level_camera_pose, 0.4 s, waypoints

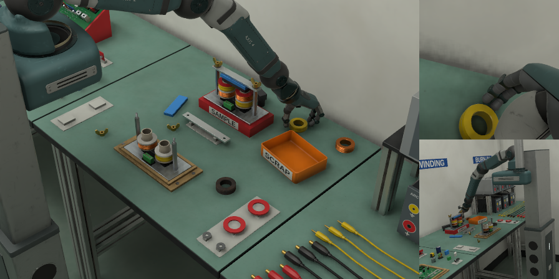R 246 1115 1473, -9 99 14, 97 5 24, 58, tips 15 11 124, 24 84 126, 7 84 126. Base. Camera 1136, 0 62 78, 100 1 0
R562779618491599514597505524058t500500500i500500500m500500500 B500500500

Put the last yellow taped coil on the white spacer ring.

R562779618491599514597505524053t500505500i500495500m500495500
